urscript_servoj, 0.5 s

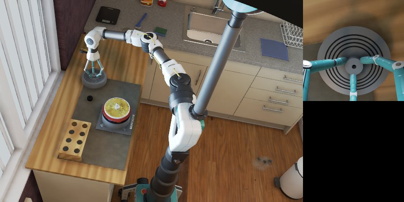R joints 76 73 -91 53 -80 79 -62, 484 -633 58, -4 9 -99, -77 -64 -3, 32, tips 0 -22 199, 20 11 199, -19 11 199. Torso joints 480. Base. Camera 388 828 1610, -14 -62 -77, -99 5 14
servoj([1.3196, 1.2789, -1.5864, 0.9261, -1.4038, 1.3868, -1.0794])
rq_move(209)
set_thumb([0.000, -0.022, 0.199])
set_index([0.020, 0.011, 0.199])
set_middle([-0.019, 0.011, 0.199])
set_torso([0.480])
set_base([0.000, 0.000, 0.0000])

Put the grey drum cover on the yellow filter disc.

servoj([1.3741, 1.3369, -1.5691, 1.0577, -1.4434, 1.4409, -0.9961])
rq_move(232)
set_thumb([0.000, -0.006, 0.193])
set_index([-0.005, -0.003, 0.189])
set_middle([0.002, -0.001, 0.191])
set_base([0.000, 0.000, 0.0001])
